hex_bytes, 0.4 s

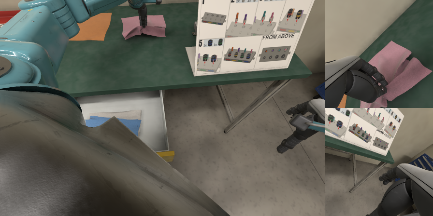R 312 326 126, 0 100 0, 59 0 81, 96, tips 15 -12 123, 21 106 124, 4 106 125. L -92 387 691, 0 100 0, 10 0 -99, 0, tips 17 -45 122, 25 -54 125, 5 -52 123. Base. Head 40 60. Camera 1299, 0 87 50, 100 0 0

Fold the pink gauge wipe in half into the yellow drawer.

80080080080080080000080080080080080080080080080080195D990800800800FF3800800800800800800800800800800800800800800
